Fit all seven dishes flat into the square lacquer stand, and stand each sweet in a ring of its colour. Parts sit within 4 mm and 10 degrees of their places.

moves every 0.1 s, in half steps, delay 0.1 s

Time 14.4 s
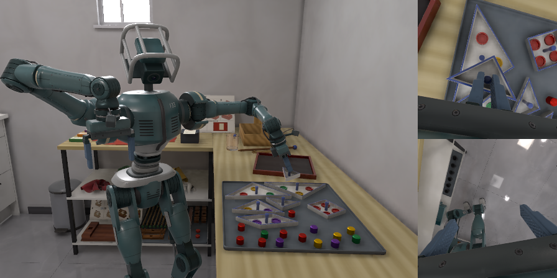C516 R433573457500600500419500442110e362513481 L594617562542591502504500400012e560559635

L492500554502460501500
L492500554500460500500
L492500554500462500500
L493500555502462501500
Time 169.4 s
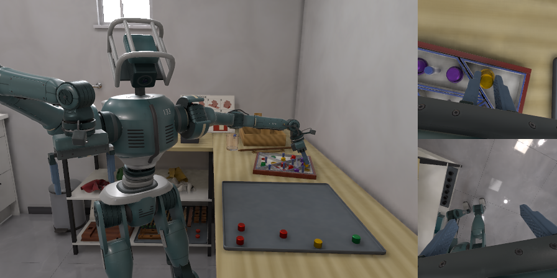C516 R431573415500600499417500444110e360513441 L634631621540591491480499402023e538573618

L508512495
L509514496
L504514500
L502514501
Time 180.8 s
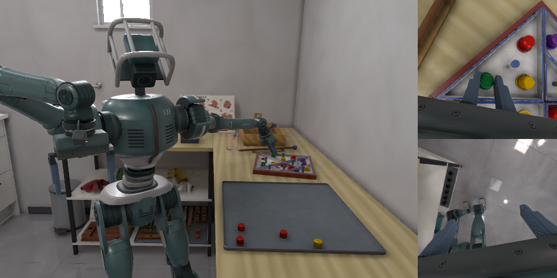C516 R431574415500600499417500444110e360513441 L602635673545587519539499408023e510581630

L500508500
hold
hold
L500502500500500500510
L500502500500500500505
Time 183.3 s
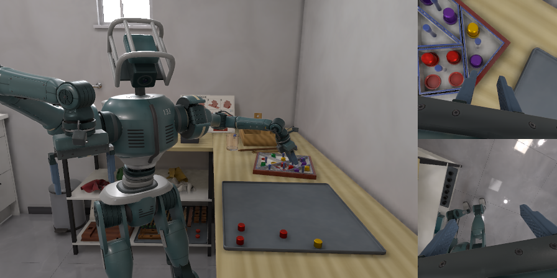C516 R431574415500600499417500444110e360513441 L611623593546588511524500403035e522577627

L484500388499508502500e546490480
L480500390499508502500e547488478
L477500391499508502500e553482472
L473500390499508502500e557480467
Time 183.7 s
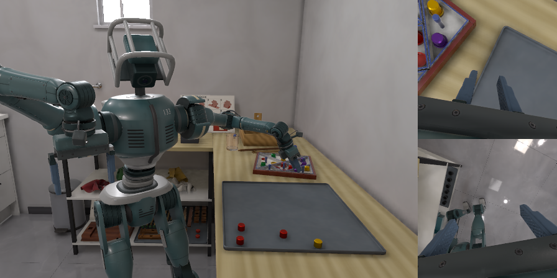C516 R431573415500600499417500444110e360513441 L607623569546588508518500402035e532574622

L469500392499508502500e558478461
L466500393499508502500e559476457
L463500395499508502500e563460450
L459500398499508502500e563456443
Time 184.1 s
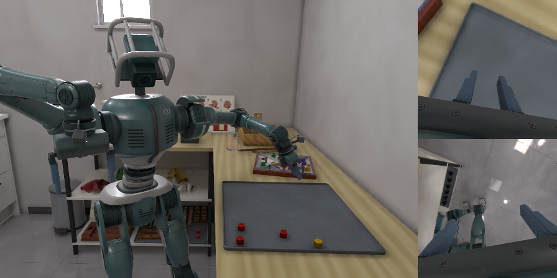C516 R431573415500600499417500444110e360513441 L601623549546589506513500401035e545568612

L453500396499508502500
L450498399499508502500
L448502403501508503500
L443500404501508503500
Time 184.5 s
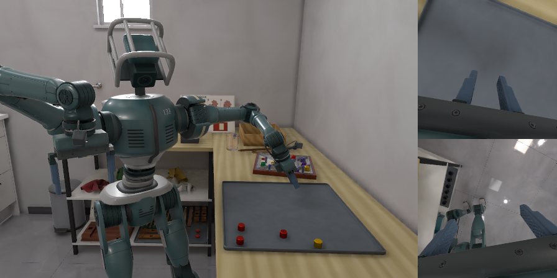C516 R431573415500600499417500444110e360513441 L591623528546589504508500400035e558559596

L440500405499508502500
L438500408499508502500
L434500410501506503500
L433500412501506503500
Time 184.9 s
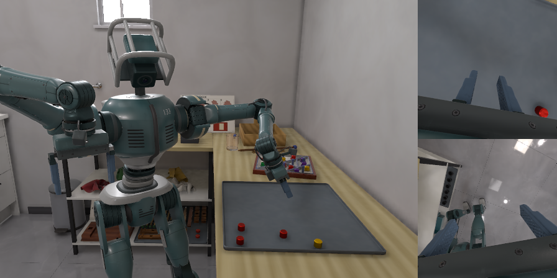C516 R431573416500600499417500444110e360513441 L576623505545589502502501400035e566552575

L432500414499508502500
L428500416499508502500
L424498418499508502500
L423498420499506502500
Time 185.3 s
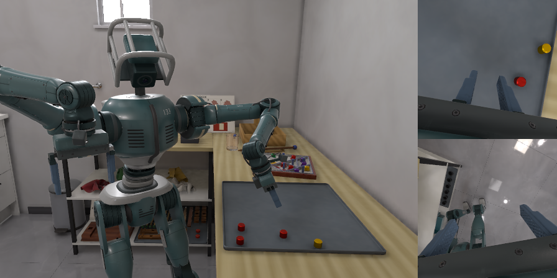C516 R431573415500600499417500444110e360513441 L561623487544590499496501400035e567550552

L422500422499506502500
L419504422501506503500e474500393
L417510426502508501500e467502396
L420524432500508500500e459512400
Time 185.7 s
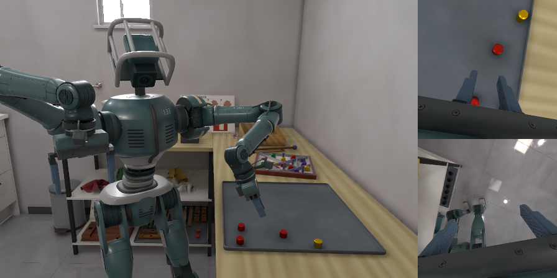C516 R431573415500600499417500444110e360512441 L546623472543590498493501400035e562550529

L426536441499506502500e460522415
L449544458
L474544478
L490530494
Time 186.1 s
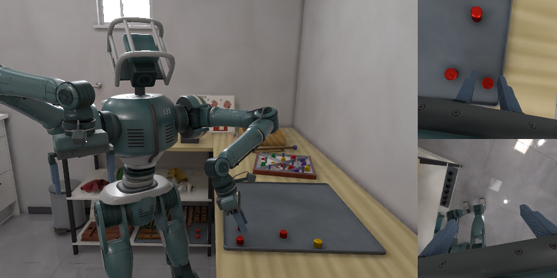C516 R431573415500600499417500444110e360512441 L533631461543590496489501401035e555556516

hold
hold
L502500501500502500500
hold
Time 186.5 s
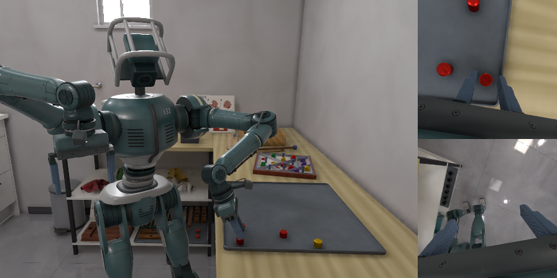C516 R431574415500600499417500444110e360512441 L532634461543590496489501401035e555556515

hold
L500504500500500500497
L501510498500500500496
L500516500
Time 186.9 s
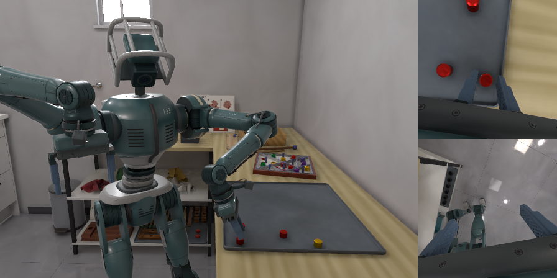C516 R431574415500600499417500444110e360512441 L532635461543590496488501401031e555557515

L500516500500500500497
L500512500
L500508500500500500497
hold
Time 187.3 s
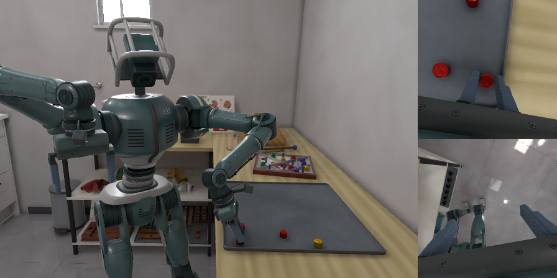C516 R431573415500600499417500444110e360512441 L532637461543590496488501401025e555558515

L500500500500500500497
hold
L500500500
L500496500
L502478501
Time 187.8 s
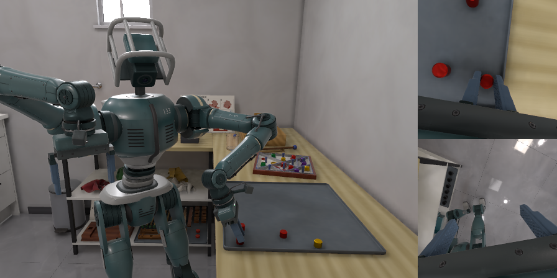C516 R431574415500600499417500444110e360512441 L532637461543590496488501401024e555558515

L505454503
L524434515
L544426531
L568440546e534460576
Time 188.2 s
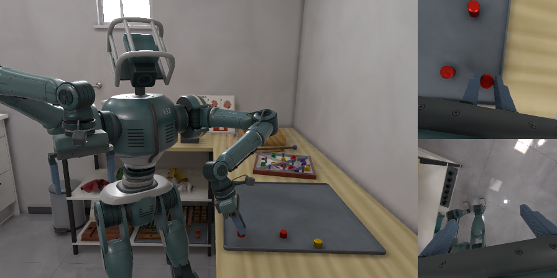C516 R431574415500600500417500444110e360512441 L535627463543590495488501401024e559552522

L580462556e536472592
L584482566e534488603
L583492570e529500607
L582498572e520504606
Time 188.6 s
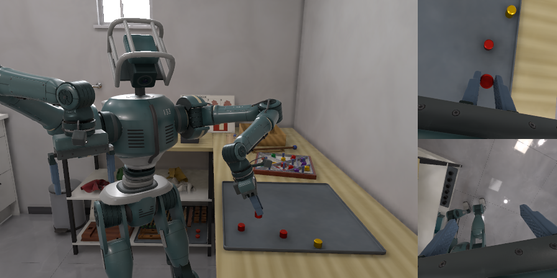C516 R431574415500600500417500444110e360513441 L552619476542590496488501401024e566548543

L580500572e514506608
L576502577e505512608
L575500579e498516608
L571500581498500499500e488518611
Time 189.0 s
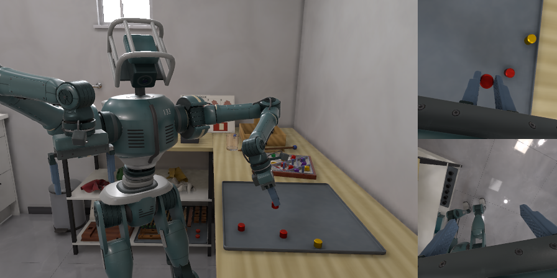C516 R431573415500600500417500444110e360513441 L571619494542591496488501401024e567551566

L567500585
L563500588
L561500591
L557500593
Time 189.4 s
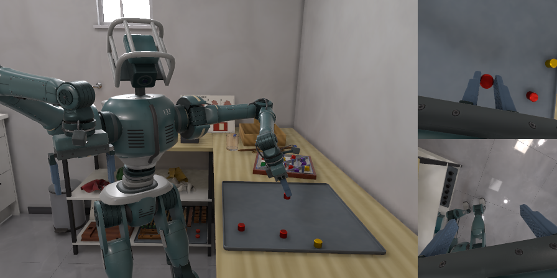C516 R431573415500600500417500444110e360513441 L583619510542591495488500401024e561556590

L553500596
L549500598
L545500600e439538577
L541500602e436538571
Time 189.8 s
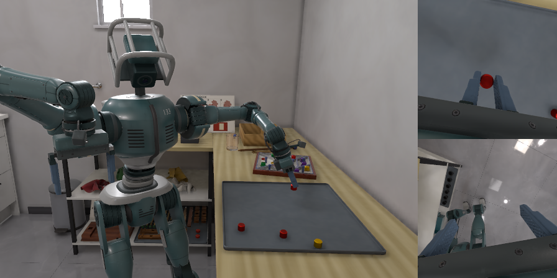C516 R431573415500600500417500444110e360513441 L595620534542591495488500401024e550563608

L537502602
L530502605
L526498607
L521500608e431524544
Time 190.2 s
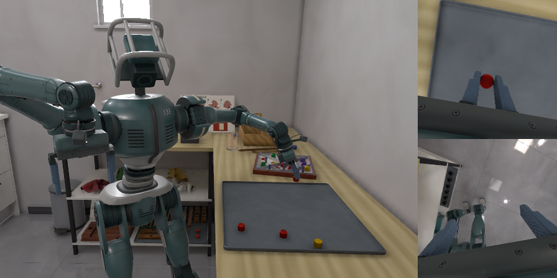C516 R431574415500600500417500444110e360513441 L602620556541591495488500401024e535569621

L518500609e433524538
L514500608e437520531
L511500609e442510527
L506500609e445508522
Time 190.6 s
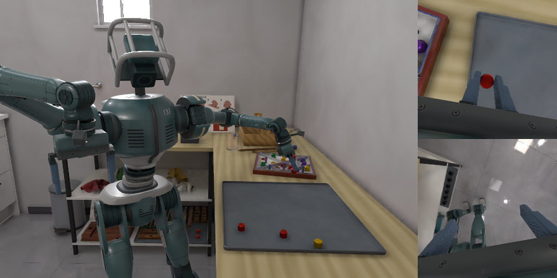C516 R431574415500600500417500444110e360513441 L604620576541591494488499401024e522573628

L503502611503498499500e448508519
L498506610e450508515
L495512608e454506513
L492524602e457506511
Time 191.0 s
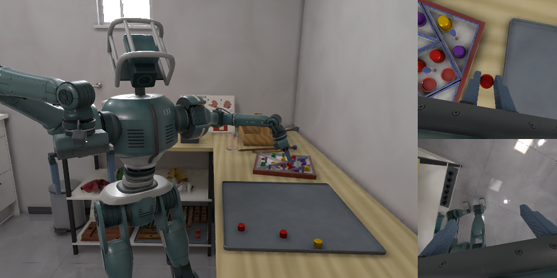C516 R431573415500600499417500444110e360513441 L604621600541591495489500401024e511575631

L491538592e468512506
L492546564e478518500
L496546533
L498528511
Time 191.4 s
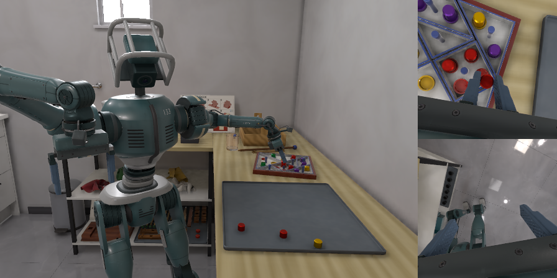C516 R431573416500600499417500444110e360513441 L603629616541591495489499401024e506578632

hold
L501500498
hold
hold
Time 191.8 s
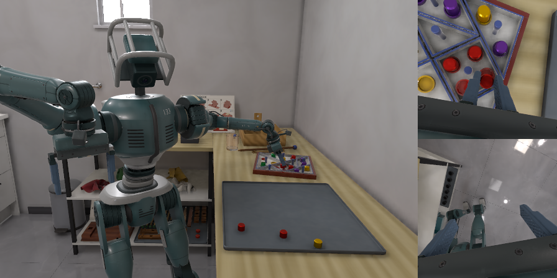C516 R431574415500600499417500444110e360513441 L603631617541591495489500401024e506578632

L506506499
L508512498
L508514498
L506512499
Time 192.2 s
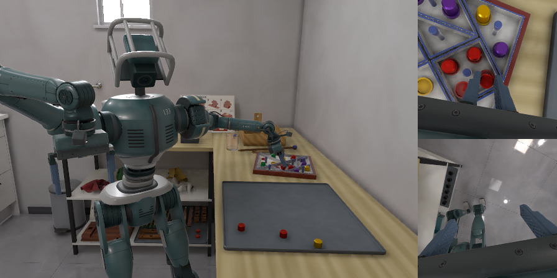C516 R431574415500600499417500444110e360513441 L604634616541591495489500401024e507579631

L503510499
L501510498
L500510500
L500508500
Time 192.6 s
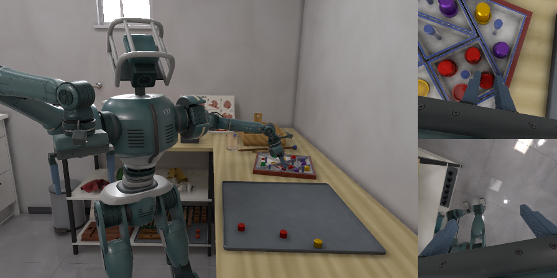C516 R431574415500600499417500444110e360513441 L604636616541591495489500401024e508579631

hold
hold
L500500500500500500505
hold
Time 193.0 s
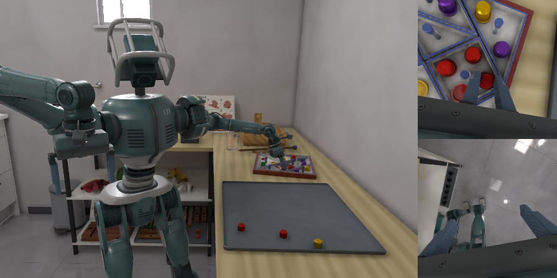C516 R431574415500600499417500444110e360513441 L604636616541591495489500401028e508579631

L500496500
L499478497
L496456488499500502500e501490503
L489446457500502504500e505484503
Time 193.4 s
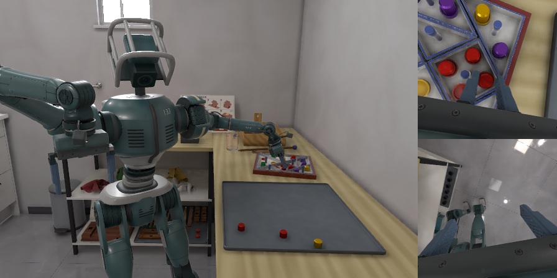C516 R431573415500600499417500444110e360513441 L604631615541591495489499401029e508578631

L483450427500502507500e513482501
L478464405502502508500e519480500
L473482397502502508507e529486495
L472494395501502510500e536490492
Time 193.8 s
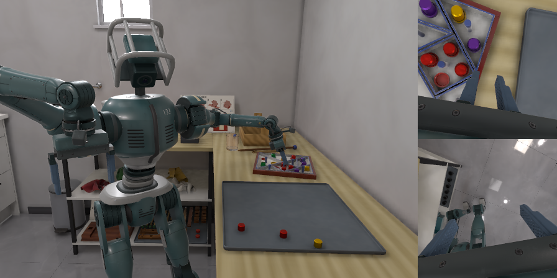C516 R431574415500600499417500444110e360513441 L599624597536593495487500401033e511574631

L474498393501502510500e544494488
L474500393501502510500
L472500392499502509500
L472500392499502509500
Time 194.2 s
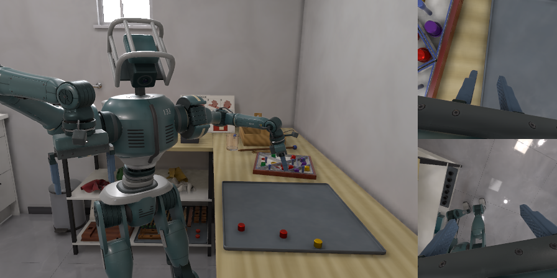C516 R431573415500600499417500444110e360513441 L594623574530595496486500401036e522572628

L474500393501502510500e569490466
L472500395501502510500
L472500395501502510500
L471500393501502510500
